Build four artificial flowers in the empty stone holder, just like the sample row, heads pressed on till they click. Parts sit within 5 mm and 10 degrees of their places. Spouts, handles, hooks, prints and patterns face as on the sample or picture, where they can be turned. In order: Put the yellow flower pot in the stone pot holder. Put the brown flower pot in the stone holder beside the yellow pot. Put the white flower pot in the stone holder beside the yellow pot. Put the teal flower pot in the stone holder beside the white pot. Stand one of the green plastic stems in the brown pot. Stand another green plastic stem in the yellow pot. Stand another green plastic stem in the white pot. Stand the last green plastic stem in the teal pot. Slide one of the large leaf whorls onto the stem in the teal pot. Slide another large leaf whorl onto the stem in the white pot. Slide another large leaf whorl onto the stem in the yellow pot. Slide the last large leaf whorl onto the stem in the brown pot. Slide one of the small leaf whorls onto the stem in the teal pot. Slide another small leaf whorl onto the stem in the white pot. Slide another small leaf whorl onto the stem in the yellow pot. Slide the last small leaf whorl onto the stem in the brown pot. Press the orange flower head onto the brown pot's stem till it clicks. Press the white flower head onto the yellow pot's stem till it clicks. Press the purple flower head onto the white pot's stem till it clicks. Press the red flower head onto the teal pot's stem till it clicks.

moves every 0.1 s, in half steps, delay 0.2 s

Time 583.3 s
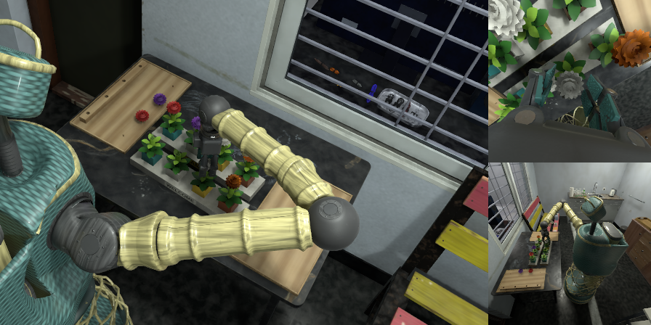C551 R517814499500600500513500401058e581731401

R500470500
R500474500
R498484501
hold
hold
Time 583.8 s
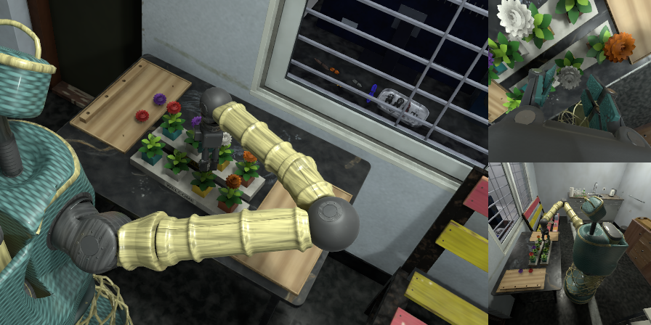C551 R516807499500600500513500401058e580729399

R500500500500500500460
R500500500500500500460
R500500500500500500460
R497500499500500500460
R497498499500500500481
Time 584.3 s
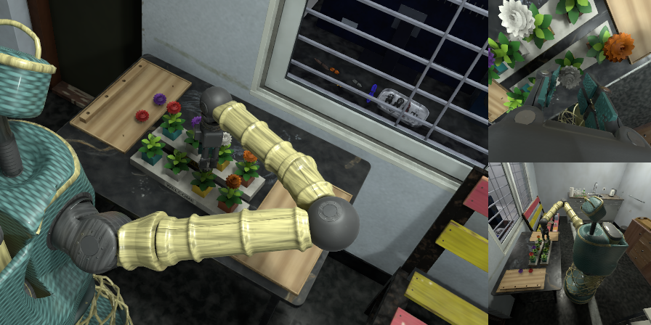C551 R517807499500600500513500401032e580729399

hold
R500500500
R500506500
R500512500
R498512501
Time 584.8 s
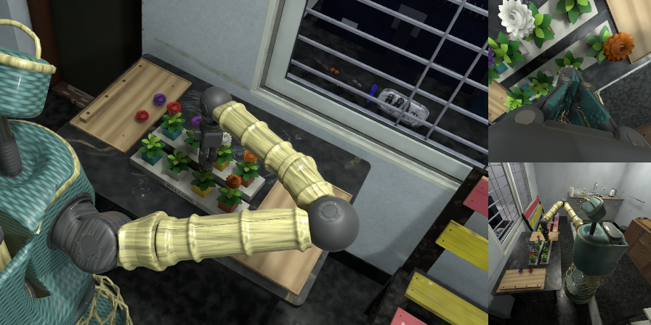C551 R516807499500600500513500401000e580729399

R498512501
hold
hold
R501514502
R501522502
R500530500
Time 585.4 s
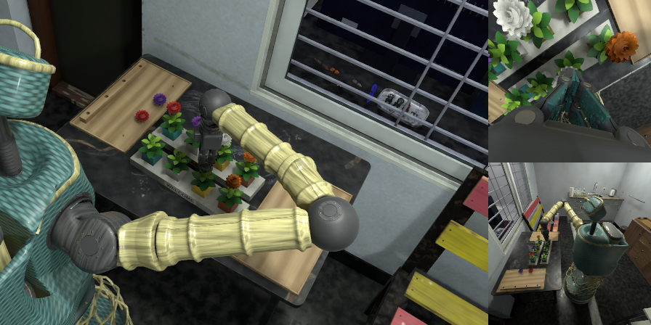C551 R516809499500600500513500401000e580729399

R500536500
R502538499
hold
hold
R502522499e503512505
R502506499e502506499
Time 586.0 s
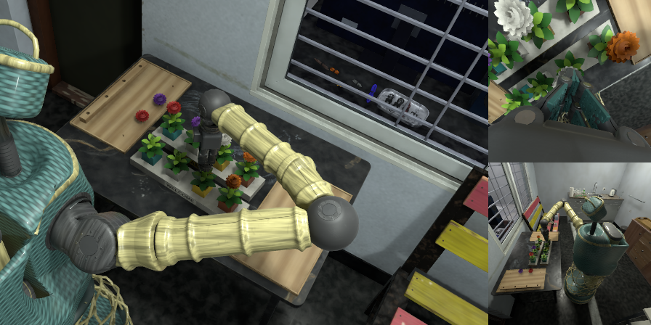C551 R516809499500600501513501401000e580729400

R499484503e498496501
R496462511
R489456538
R482466566499500498540
R478480587499500498540
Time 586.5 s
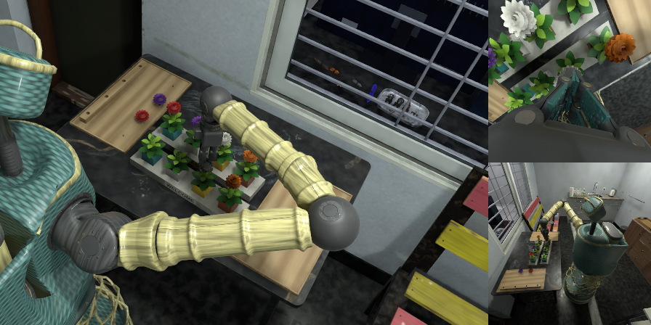C551 R516805500499600500513500401000e580728400

R475486595500500500540
R474488596501500502536
R475492598
R474496600
R473498598
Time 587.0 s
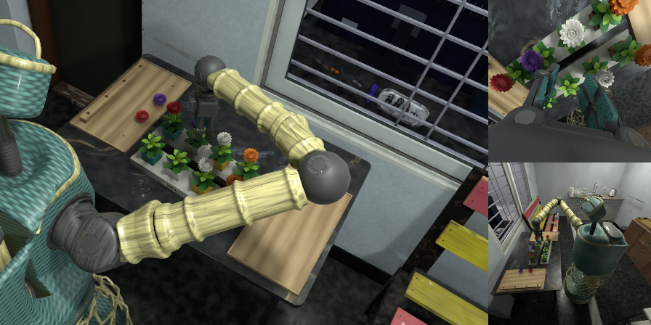C551 R511799523500600499513499401055e573717423

R472498597
R470500597
R470506597
R469512596
R466516593
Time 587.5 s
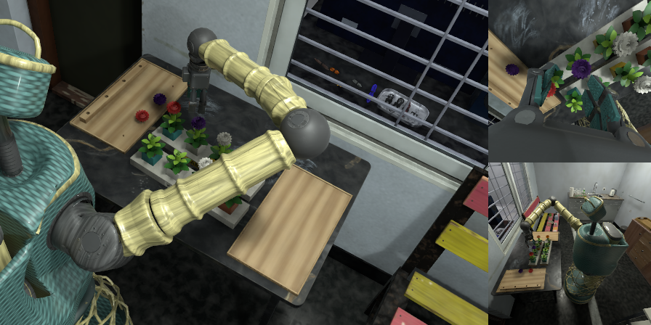C551 R504798550500600499513499401060e563714450

R465522591
R461534586
R457546579
R457560564
R456572549
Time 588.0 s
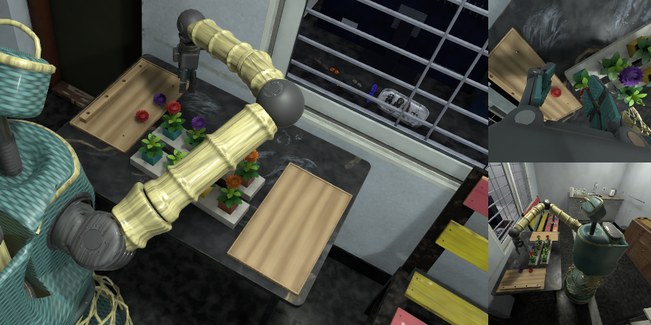C551 R494804576500600499513499401060e551717474

R456580538
R454582534
R453578533
R458568533
R465550525
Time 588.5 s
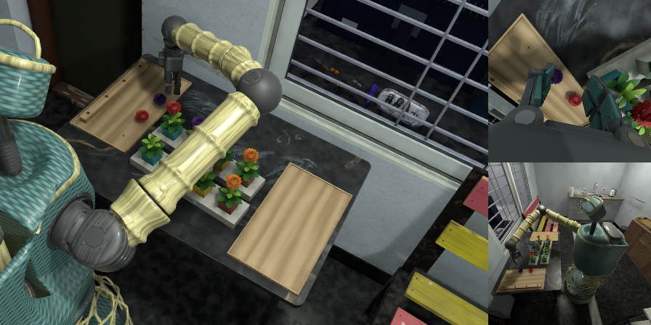C551 R482824589500600499513499401060e541728493

R474532516
R488512508
hold
R502500499
hold
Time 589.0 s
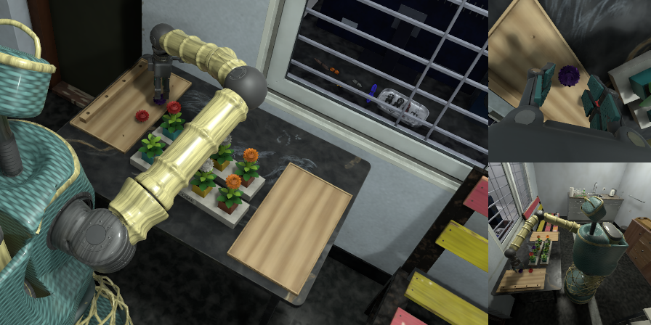C551 R474835596500600500513500401060e534735501

hold
hold
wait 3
R497510499
R496522500
R496530500
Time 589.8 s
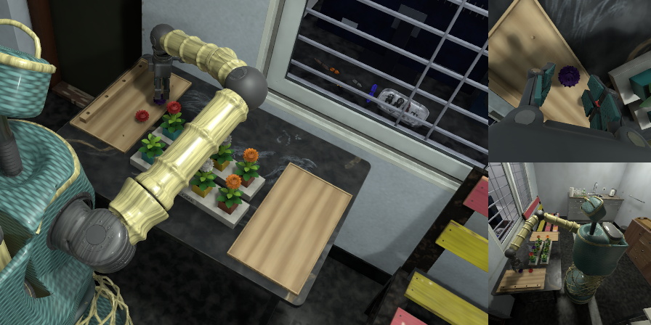C551 R474836596500600500513500401060e535735501

R496530500
R497528499
R500528500
R500528500
R498524501
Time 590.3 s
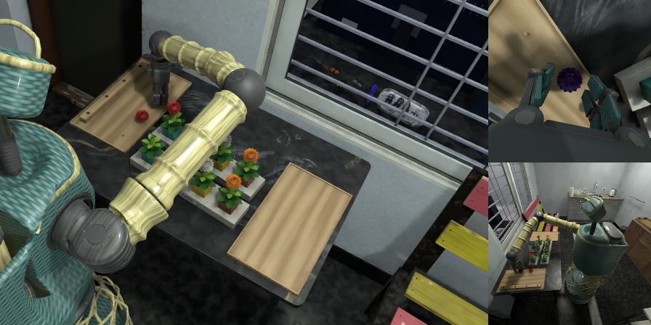C551 R473843595500600500513500401060e534739503

R498512501
hold
R499500498500500500476
hold
hold
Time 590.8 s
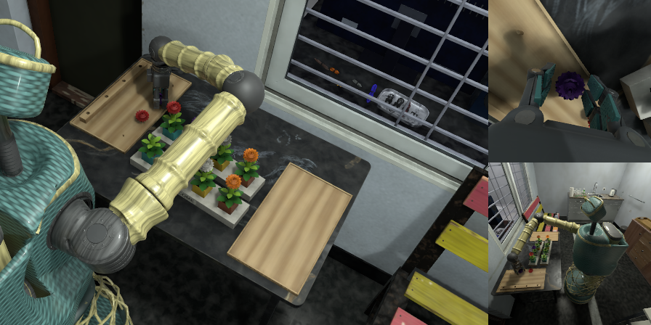C551 R473848596500600500513500401060e534741504

hold
hold
hold
R500500500
hold
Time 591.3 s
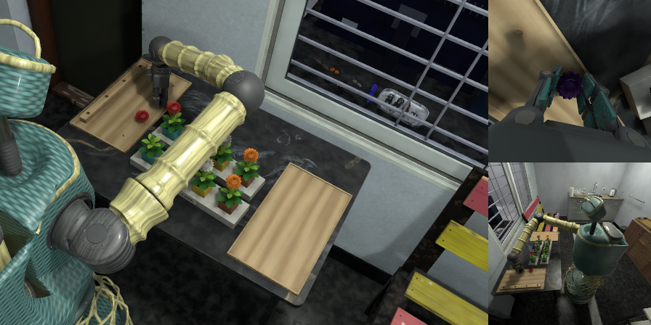C551 R473848595500600500513500401038e534741504

hold
R500482500
R500462500
R501436497
R503416492
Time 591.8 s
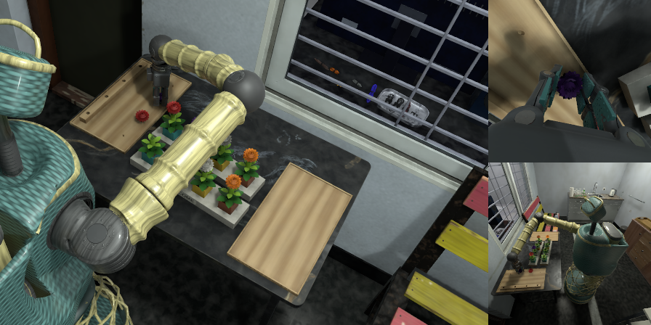C551 R473845595500600500513500401037e534741504

R508406479
R511404466
R516408453
R522418442
R525428431
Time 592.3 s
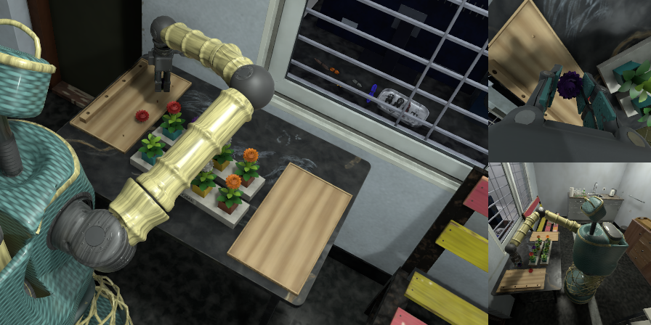C551 R475821590500600501513501401037e538728496

R528434423
R530442418
R531450413
R531458411e540468415
R535464409
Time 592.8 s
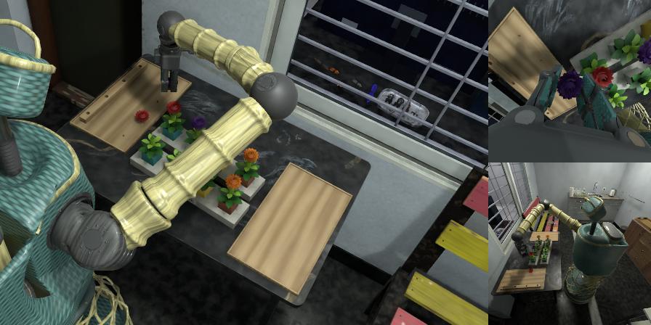C551 R482803569500600501513501401037e549716477

R535474404
R536488402
R536504402
R534520407
R531536415
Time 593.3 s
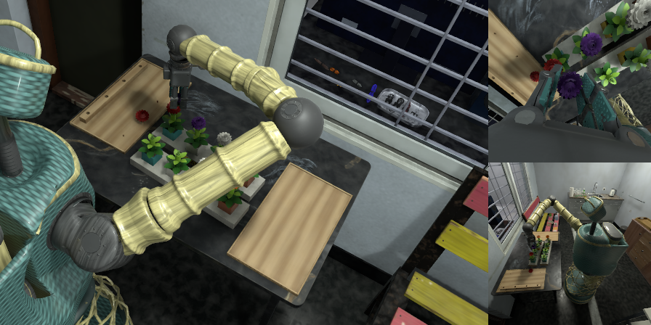C551 R492796543500600501513501401037e560710452

R528546423
R521538444
R513526466
R504512485
R500504496
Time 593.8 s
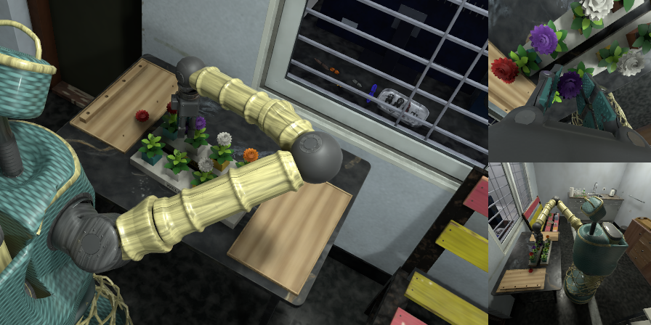C551 R499805523499600501513501401037e570716433

hold
hold
hold
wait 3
R491502484
R483504468
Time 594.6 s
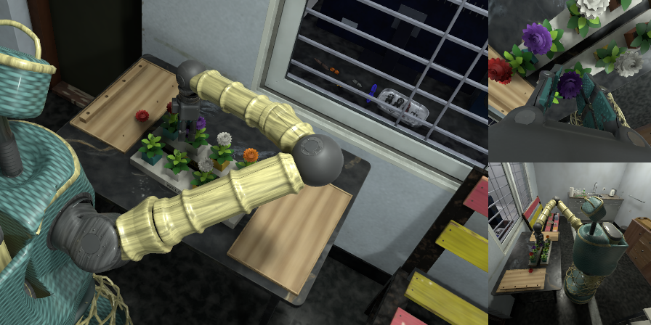C551 R499806522500600500513500401037e571717431

R482504462
R483508464
R487516477
R494520492
R498520496
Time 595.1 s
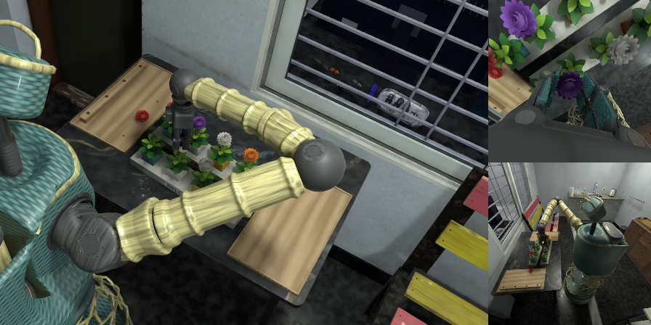C551 R495808514500600500513500401039e572716428

R499518498
R500518500
R499516503
R499510503500500500490
hold
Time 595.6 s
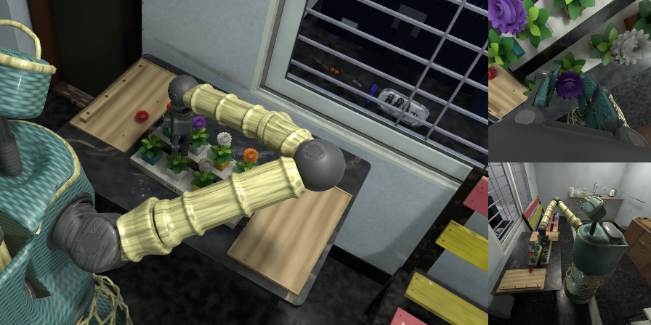C551 R495813513500600500513500401043e572718429

hold
hold
hold
hold
hold
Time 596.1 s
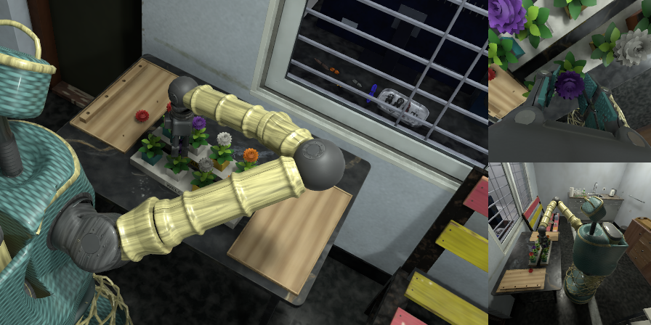C551 R495814513500600500513500401044e572719430

R499504498
R499510498500500500514
hold
R500502500
hold
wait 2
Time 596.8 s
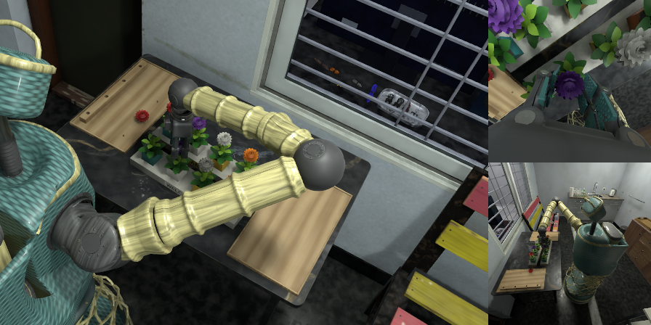C551 R495816513499600500513500401044e573719430

hold
hold
hold
R498490501
R498480501
R500474500
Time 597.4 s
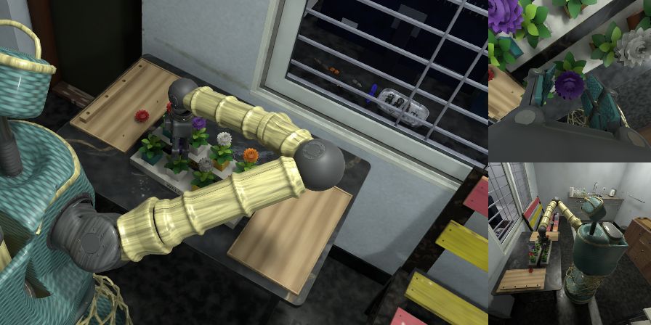C551 R495816513499600500513500401058e573719430

R499470498
R500468500
R498472501
R498484501
hold
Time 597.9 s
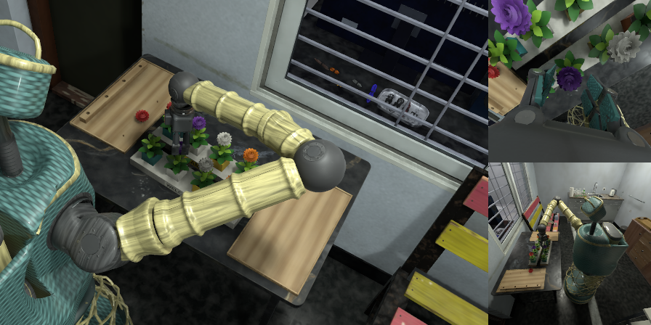C551 R495809513499600500513500401058e572716427

hold
R499500498500500500460
R499500498500500500460
R498500501500500500460
R498500501499500498471
